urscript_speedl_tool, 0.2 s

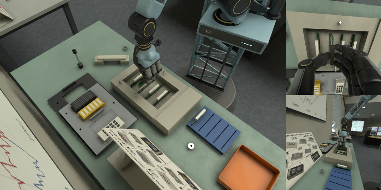R -1 774 626, 6 100 -7, 70 -9 -71, 7, tips 0 -19 175, 30 11 178, 0 12 178, -30 12 178. Base. Camera 899, -2 84 55, 100 3 0

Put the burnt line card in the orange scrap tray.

speedl(in_tool([-0.008, 0.189, -0.092, -0.08, 0.01, 0.00]), a=5)
rq_move(255)
set_thumb([0.000, 0.000, 0.000])
set_index([0.000, 0.000, 0.000])
set_middle([0.000, 0.000, 0.000])
set_ring([0.000, 0.000, 0.000])
set_base([0.000, 0.000, 0.00])
